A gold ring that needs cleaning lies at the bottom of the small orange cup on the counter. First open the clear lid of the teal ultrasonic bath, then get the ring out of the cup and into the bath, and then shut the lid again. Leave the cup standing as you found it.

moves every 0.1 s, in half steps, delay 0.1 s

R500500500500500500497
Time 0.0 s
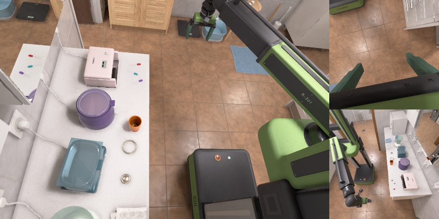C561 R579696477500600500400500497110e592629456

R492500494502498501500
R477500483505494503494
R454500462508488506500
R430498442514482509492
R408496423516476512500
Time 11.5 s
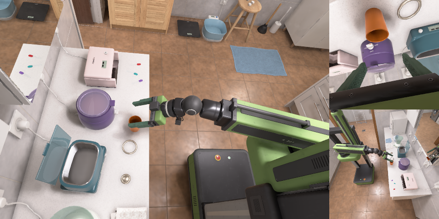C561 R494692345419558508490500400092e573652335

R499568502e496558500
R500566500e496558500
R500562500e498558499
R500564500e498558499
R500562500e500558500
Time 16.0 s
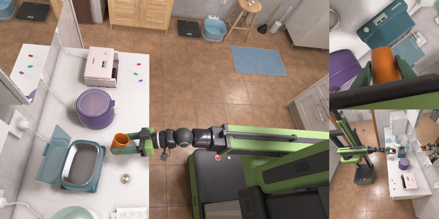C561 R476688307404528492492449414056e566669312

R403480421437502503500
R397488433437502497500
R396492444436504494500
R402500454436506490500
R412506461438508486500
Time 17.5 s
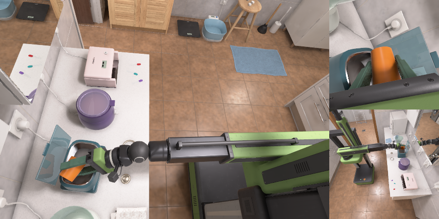C561 R442692286408534481462411526056e528669301

R500500500451518490500
R499500502450518489500
R499500502442522488500
R499498502431524487500
R500498500427526485500
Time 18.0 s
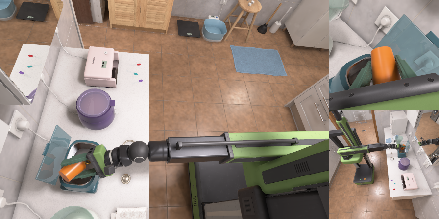C561 R442692287408534481461428558056e528669301

R502498501431526487500
R502500501451518490500
hold
hold
hold
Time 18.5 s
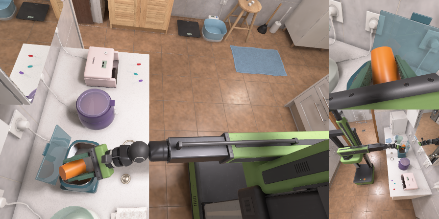C561 R442692287408534481467458584056e528669301

hold
R500500500528490507500
R500500500558480512500
R500500500586468519500
R500500500601462521500
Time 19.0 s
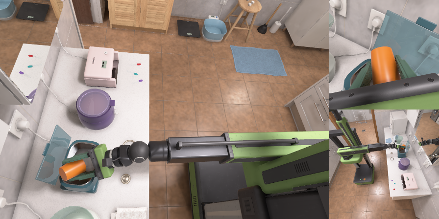C561 R442692286408534481463437568056e528669301

R500500500609460523500
R502498501611460524500
R509490504611462528500
R523480511607464531500
R550466521599470534500
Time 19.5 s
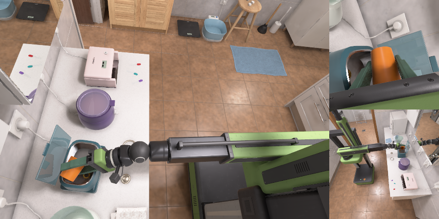C561 R442691287407533481467406501056e529669301

R576460532589476536500
R597468542583480531500
R611482551580486523500
R615496557575490514500
R615506566572494508500
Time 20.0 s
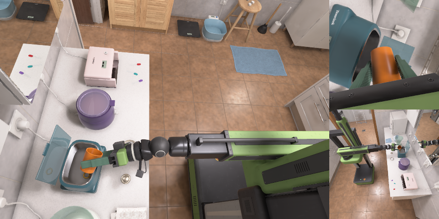C561 R460685294404524484490420440056e546669306

R608516580570496502500
R600526596571498496500
R588538608570498489500
R575550617564498482500
R561560624557498474500
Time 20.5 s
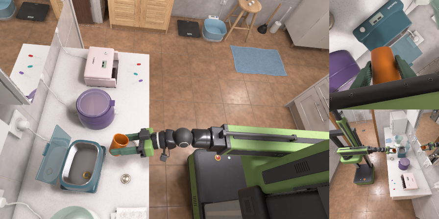C561 R482690314405532495493463407056e571669317

R550568628550498469500
R547574629543498465500
R547574624537498464500
R541564606527500466500
R528550582519500474500
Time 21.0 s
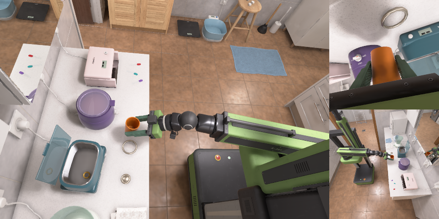C561 R492704339414552505491494401056e574669331

R514532549510502483500
R506516525
hold
R501502503
hold
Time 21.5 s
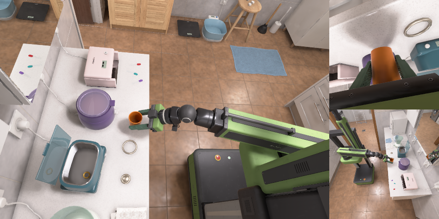C561 R494708345419557508490500401056e573669335

hold
R500504500
R500518500e502520501
R500536500e500536500
R500552500e499550502
R500556500e500556500
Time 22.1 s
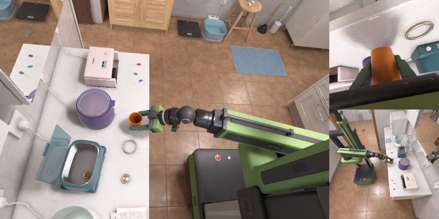C561 R494712345419558508489500401056e573674335

R500550500e502552501
R500532500e502534501
hold
hold
hold
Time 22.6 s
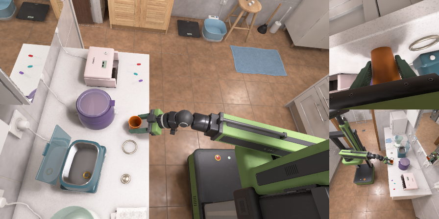C561 R494719345419557508489500401056e573680335

R500500500500500500530
hold
hold
hold
hold
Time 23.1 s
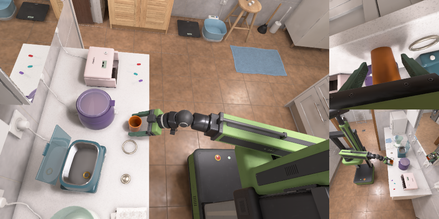C561 R494719345419557508489500401086e573680335

hold
R499498502
R501492503e502492501
R501480503e502480501
R500466500e500466500
R500452500e502454501
R500440500e503446499
R500428500e507442499
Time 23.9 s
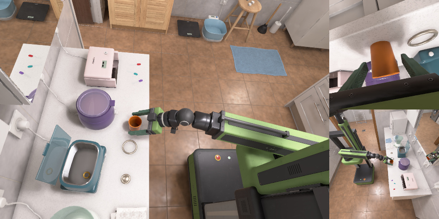C561 R494714346419557508489500401086e573676335

R500426500e507442499
R500432500e504442500
R500432500e503442499
R500434500e502442501
R500436500e502442501
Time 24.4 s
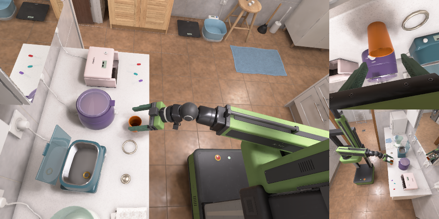C561 R494701346418556509490500401086e574664335

R500434500e502442501
R500436500e500442500
R500434500e502442501
R500434500e502442501
R499436502e500442500
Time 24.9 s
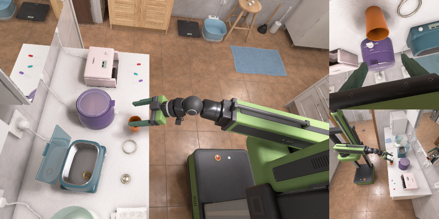C561 R494687345417556509490500401086e574649335

R499436502e500442500
R499438502e500442500
R500440500e500442500
R502446501e497442501
R500456500e497450501
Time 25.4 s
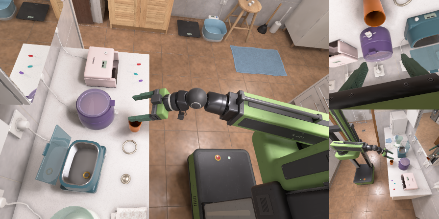C561 R494676346418556509489500401086e574639335

R500470500e497468501
R500486500
hold
hold
R491494476501498503490
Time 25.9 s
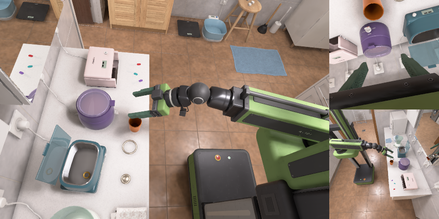C561 R494670346419557508489500401086e573632335

R478486448501498507468
R458476407501496512500
R439466376501496516469
R421460358501494521500
R408458354501494521476
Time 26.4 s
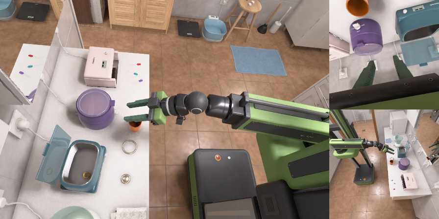C561 R489667333416553508491500400040e570632325

R393458361501494521500
R380460370501494521487
R364462385500494518500
R353468404499494515495
R347476432499496511500
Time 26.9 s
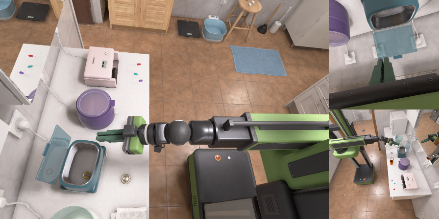C561 R467660305409541505494500400003e552632304

R345484457
R353490483500498504500
R364494502
R384500511500498500500
R405508514500500496500
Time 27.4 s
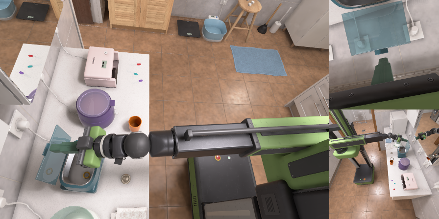C561 R436656296407537503496500400000e523632296

R432522512500500491500
R458534509499500484500
R488536503499500484500
R513530500500500487500
R541518497
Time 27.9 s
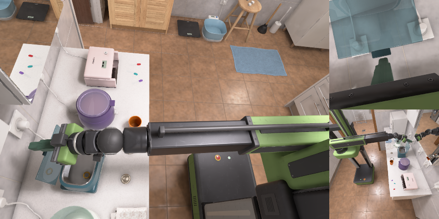C561 R422662298410544503496500400000e508632298

R563508494
R583510493500500496500
R595524492498500490500
R602538491500500482500
R604552490499500475500
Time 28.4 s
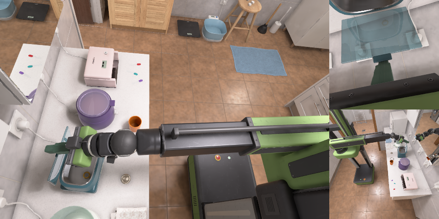C561 R435664296412548503497500400000e519632297

R599570492499498464500
R590584492499498455500
R574592493498498448500
R559592493498500444500
R540584495497500445500
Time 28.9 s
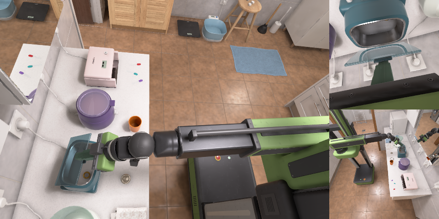C561 R454677295426568502497500400000e529632296

R528570498500500449500
R516554499498500457500
R511542501499498464500
R504530500499500473500
R502520501499500479500
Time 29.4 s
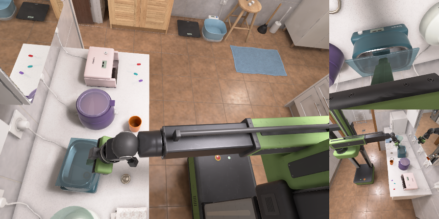C561 R460692294455589501498500400000e515632296

R500514500501500485500
R499510502499500488500
R499508502500500491500
R499506502499500493500
R500506500501500494500
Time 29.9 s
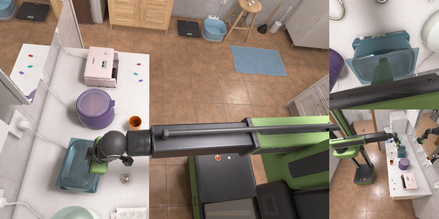C561 R461694294463593501498500400000e510632296

R500506500501500494500
R500506500501500494500
R500504500499500493500
R499504502
R499504502499500493500
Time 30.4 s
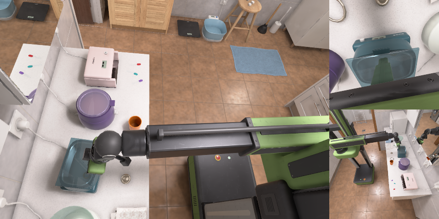C561 R460695294468595501498500400000e507632296

hold
hold
hold
hold
R500494500501500512500
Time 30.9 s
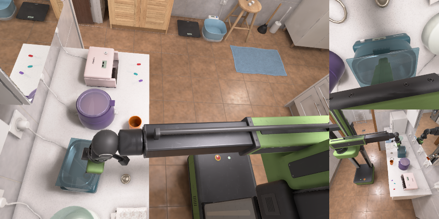C561 R460696294470596500498500400000e505632296

R500484500500500522510
R504472500502500534508
R515462501502500538519
R537464502502500534500
R558468503501500527533
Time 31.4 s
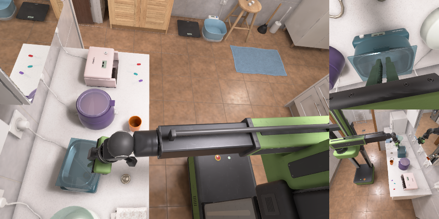C561 R462692294454589501498500400019e515632296

R581476507500500520500
R593482509499500515530
R598488509
R598492509500500504522
R589496509501500503500
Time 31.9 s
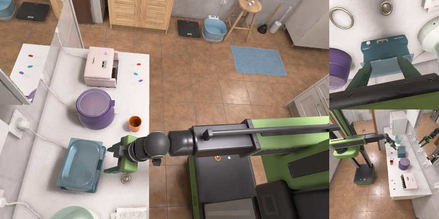C561 R481687295443582501498500400080e544632298

R575498509
R550500506
hold
hold
hold
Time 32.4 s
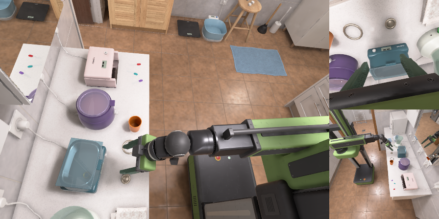C561 R491687297442582501498500400080e554632298

hold
hold
hold
hold
hold
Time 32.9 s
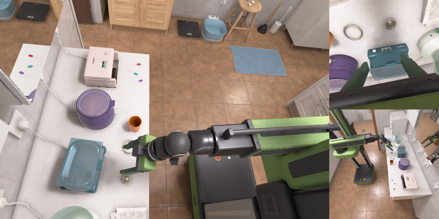C561 R491687296443582502498500400080e554632298

hold
hold
hold
hold
hold
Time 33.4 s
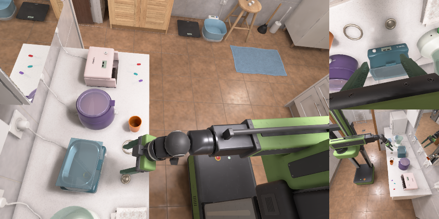C561 R491687296443582502498500400080e554632298

done
